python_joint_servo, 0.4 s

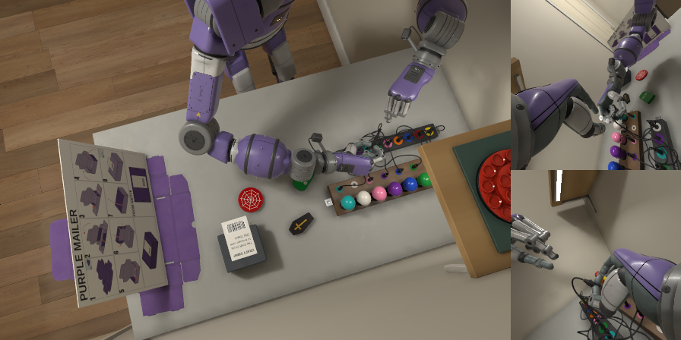R joints 47 40 -44 101 109 -23 1, 488 -1 178, -11 92 -37, 94 21 26, 0, tips 18 36 107, 19 56 108, 7 45 63, -10 43 56. L joints 62 45 -34 124 77 -60 -30, 459 51 270, 40 -28 -88, -11 93 -34, 12, tips 15 -28 125, 15 -66 125, 7 -43 74, -10 -40 66. Torso joints 466. Base. Camera 534 -462 1181, -18 15 -97, 60 80 1
right.servo_j([0.829, 0.696, -0.762, 1.763, 1.898, -0.410, 0.013])
right.gripper.move(0.000)
right.move_thumb(0.018, 0.036, 0.107)
right.move_index(0.019, 0.056, 0.108)
right.move_middle(0.007, 0.045, 0.063)
right.move_ring(-0.010, 0.043, 0.056)
left.servo_j([1.089, 0.789, -0.585, 2.168, 1.341, -1.050, -0.531])
left.gripper.move(0.012)
left.move_thumb(0.015, -0.028, 0.125)
left.move_index(0.015, -0.066, 0.125)
left.move_middle(0.007, -0.043, 0.074)
left.move_ring(-0.010, -0.040, 0.066)
torso.move(0.466)
base.move(0.000, 0.000, 0.000)

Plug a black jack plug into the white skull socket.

right.servo_j([0.740, 0.537, -0.674, 1.748, 1.970, -0.384, -0.118])
right.gripper.move(0.001)
right.move_thumb(0.019, 0.045, 0.102)
right.move_index(0.021, 0.046, 0.102)
left.servo_j([1.060, 0.781, -0.576, 2.096, 1.436, -1.000, -0.736])
left.move_index(0.015, -0.067, 0.125)
base.move(0.000, 0.000, -0.001)
